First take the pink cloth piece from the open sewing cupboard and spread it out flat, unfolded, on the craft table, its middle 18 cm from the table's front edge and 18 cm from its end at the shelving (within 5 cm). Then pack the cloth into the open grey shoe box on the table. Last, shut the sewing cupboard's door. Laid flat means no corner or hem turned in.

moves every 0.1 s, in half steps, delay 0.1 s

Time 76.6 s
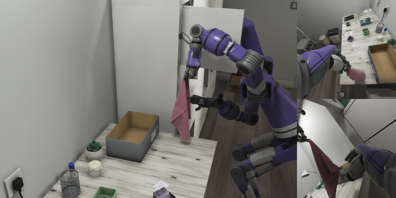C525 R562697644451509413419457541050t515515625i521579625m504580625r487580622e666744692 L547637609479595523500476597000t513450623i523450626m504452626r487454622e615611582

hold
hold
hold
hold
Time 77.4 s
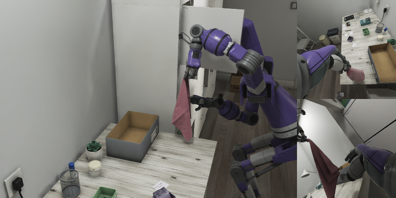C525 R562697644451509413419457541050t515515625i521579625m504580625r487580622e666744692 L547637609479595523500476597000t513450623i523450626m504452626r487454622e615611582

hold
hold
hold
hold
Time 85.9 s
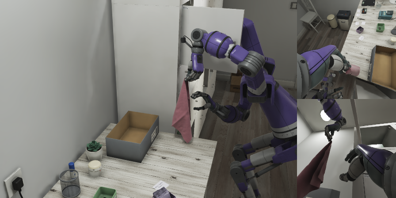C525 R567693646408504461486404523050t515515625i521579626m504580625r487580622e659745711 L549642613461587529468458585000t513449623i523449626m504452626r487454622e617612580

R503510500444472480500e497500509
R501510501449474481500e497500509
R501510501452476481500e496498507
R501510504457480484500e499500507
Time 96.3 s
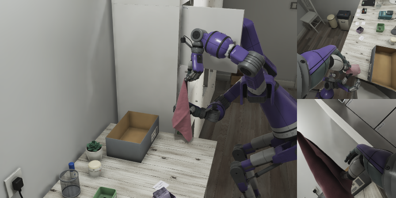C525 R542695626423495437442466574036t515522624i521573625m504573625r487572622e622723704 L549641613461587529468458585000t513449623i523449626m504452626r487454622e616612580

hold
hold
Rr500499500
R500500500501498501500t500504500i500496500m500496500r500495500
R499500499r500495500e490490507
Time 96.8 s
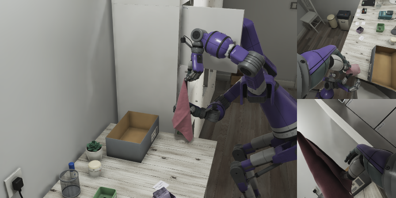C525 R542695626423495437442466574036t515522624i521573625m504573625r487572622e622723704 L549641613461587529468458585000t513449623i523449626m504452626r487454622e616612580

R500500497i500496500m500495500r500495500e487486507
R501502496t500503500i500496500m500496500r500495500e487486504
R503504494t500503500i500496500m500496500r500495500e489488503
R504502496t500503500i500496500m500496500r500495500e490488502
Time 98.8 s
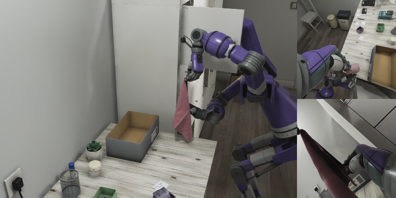C525 R543696623423495436441465573000t515539626i521551626m504549626r487547622e618718705 L549641613461587529468458585000t513449623i523449626m504452626r487454622e616612580

Rt505540478i497477488m501487492
Ri497478489
Rt506538479
hold
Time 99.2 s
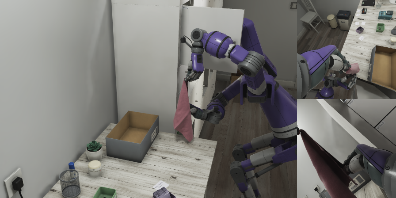C525 R543696623423495436441465573000t514541625i522549625m505549626r487547622e618718705 L549642613461587529468458585000t513449623i523449626m504452626r487454622e616612580

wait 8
R500498500 L500498497499502499500
R500496500 L498496493499506499500
R500492500503500500500 L494494486496510499500
R500488500506500500500 L490492479493516499500
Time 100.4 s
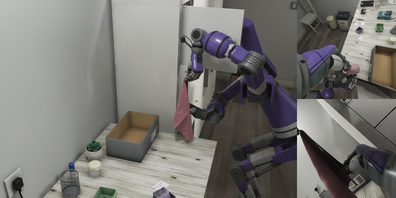C525 R543696623423495436441465573000t514541625i522549625m505549626r487547622e618718705 L548641612462588529470459586000t513449623i523449626m504452626r487454622e616612580

R499482499508500500500 L487490471491524497500
R499478499508498500500 L484490465490530496500
R500474497510498498500 L481488459487532496500
R499474499511500500500 L478488459484534496500
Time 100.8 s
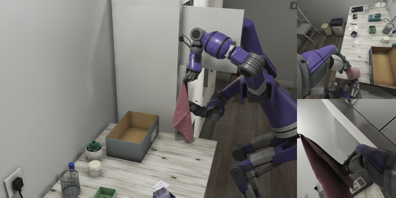C525 R543692623424499435441461570000t514541625i522549625m505549626r487547622e616717705 L546639606469591529485465592000t513449623i523449626m504452626r487454622e616613579

R497472497511500500500e480476506 L477490458484538496500
R497472497511498500500e476468510 L475492459484538496500
R497472497511498500500e476466510 L475494459484538496500
R497472497511500500500e479466507 L475494462484538496500
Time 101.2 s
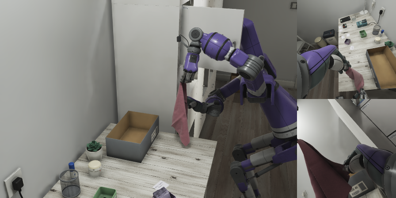C525 R543686623424504435440456567000t514541625i522549625m505549626r487547622e613713707 L541637597480594526509476597000t513449623i523449626m504452626r487454622e615615577

R496472499511500500500e479466507 L475496465484538496500
R496472499511498500500e480464509 L475498465483538498500
R496474499511498500500e480464509 L475500468484536502500
R494472497511498503500e480462509 L475502468483534506500
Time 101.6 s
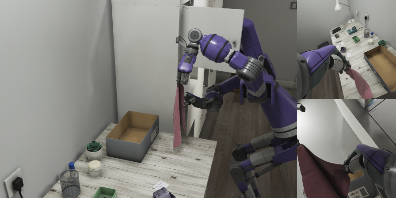C525 R542681622425510435440451563000t514541625i522549625m505549626r487547622e609706709 L536637589488597519534486593000t513448623i523449626m504451626r487454622e614617576

R491470497513498504500e483464509 L475504468482534510500
R490470499513498504500e482456510 L474506469480534512500
R489470500511498503500e480450512 L473508471482534510500
R489472500510498504500e483456512 L470512474482534510500
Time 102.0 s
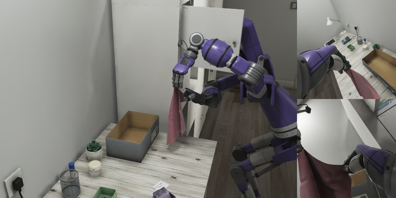C525 R540675622425513435440444557000t515541625i522549625m505549626r487547622e605698711 L531638583486599510556500583000t513448623i523449626m504451626r487454622e615621571

R486470500510498504500 L470514474482534510500
R486472500511498505500 L470514477482534510500
R484472502513496504500e492466511 L470514479483534512500
R484476502513496504500e490458513 L471514481483534512500
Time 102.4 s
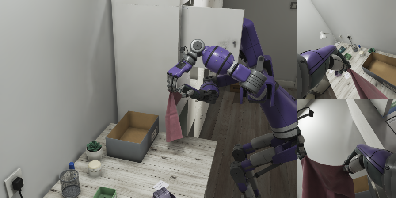C525 R538670622426516435441438552000t515541625i522549625m505549626r487547622e602690712 L524640577480598501574514566000t513448623i523449626m504451626r487454622e616627566

R484478502510498504500e492456511 L471516484483534512500
R483482500510498504500e493462507 L473516485485532513500
R482482502509498503500e496470507 L476518488488528516500
R483486503509498503500e497478506 L476520491492526517500
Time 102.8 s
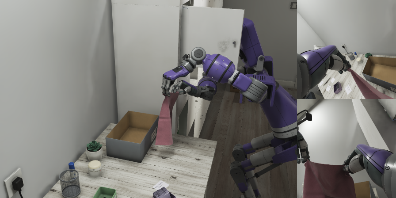C525 R534665622427519435442433546000t514541625i522549625m505549626r487547622e601682714 L518643574471596495585528544000t513448623i523449626m504451626r487454622e616635560

R482486502509498503500 L476520491492526517500
R480486503509496503500 L473522491492526520500
R477486503507496501500 L474522492492526520500
R476488505507498501500 L474524492493524519500
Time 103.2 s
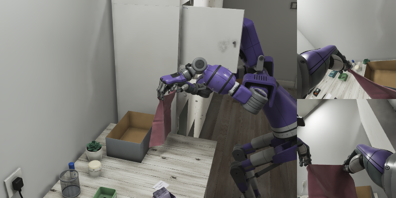C525 R530662623428522434442429540000t514541625i522549625m505549626r487547622e600678715 L513647572458591496587541526000t513448623i523449626m504451626r487454622e616647555

R476488505507498504500 L476526493492524517500
R476490505507498504500 L474528495493526519500
R475492506507498501500 L474528498493524519500
R477494503507498501500e499482501 L477526498493522516500
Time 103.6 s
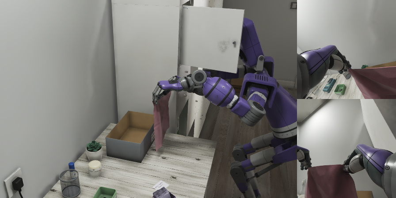C525 R525660624428524435443426536000t515541625i522549625m505549626r487547622e600675716 L507652571447585500584553508000t513448623i523449626m504452626r487454622e615661553

R482494505506498503500 L482520499493518513500
R486498503504498501500 L486516500496514510500
R489498503 L490512502499510507500
R493500502501500501500 L494508503499506504500
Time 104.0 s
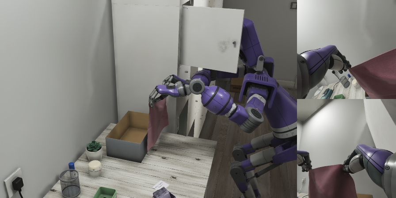C525 R521660624429526434443424532000t514542625i522549625m505549626r487547622e600673716 L503656571440580504580560496000t513448623i523449626m504452626r487454622e614670552

L497504500
hold
hold
hold
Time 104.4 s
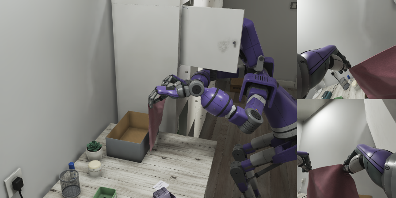C525 R521659625429525435444424532000t514542625i522549625m505549626r487547622e600673716 L502657571439579504579561494000t513448623i523449626m504452626r487454622e614671553

hold
hold
hold
hold
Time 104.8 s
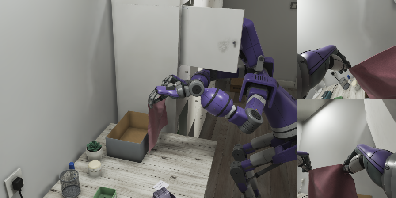C525 R521660624429525435444424532000t514542625i522549625m505549626r487547622e600673716 L503657571439579504579561494000t513448623i523449626m504452626r487454622e614671553

hold
hold
hold
hold
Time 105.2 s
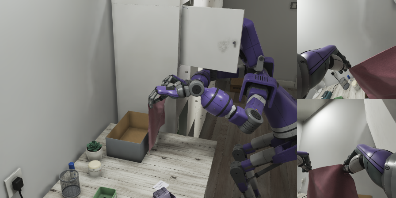C525 R521660624429525435444424532000t514542625i522549625m505549626r487547622e600673716 L503657571439579504579561494000t513448623i523449626m504452626r487454622e614671553

hold
hold
hold
hold
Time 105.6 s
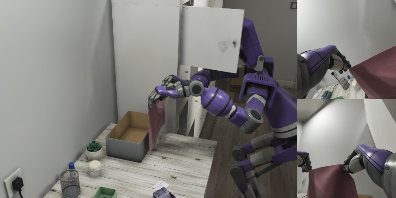C525 R521660624429525435444424532000t514542625i522549625m505549626r487547622e600673716 L503657571439579504579561494000t513448623i523449626m504452626r487454622e614671553

hold
hold
hold
hold
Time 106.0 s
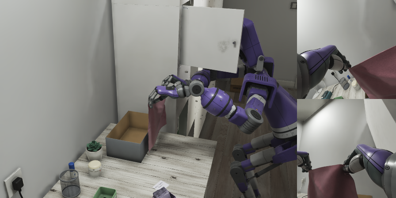C525 R521660624429525435444424532000t514542625i522549625m505549626r487547622e600673716 L503657571439579504579561494000t513448623i523449626m504452626r487454622e614671553

hold
hold
hold
hold
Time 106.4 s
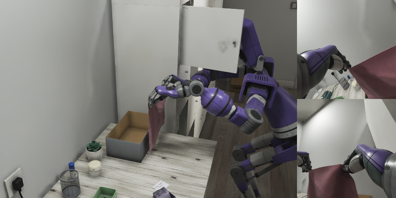C525 R521660624429525435444424532000t514542625i522549625m505549626r487547622e600673716 L503657571439579504579561494000t513448623i523449626m504452626r487454622e614671553

hold
hold
hold
hold
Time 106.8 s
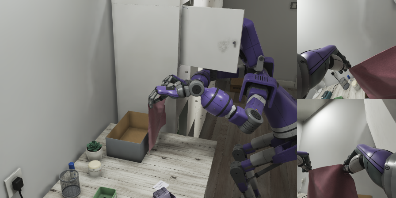C525 R521660624429525435444424532000t514542625i522549625m505549626r487547622e600673716 L503657571439579504579561494000t513448623i523449626m504452626r487454622e614671553

R497500497 L497500500
R493502496501500499500 L494502497
R487504493 L487506493
R483508492503500500500 L483510492
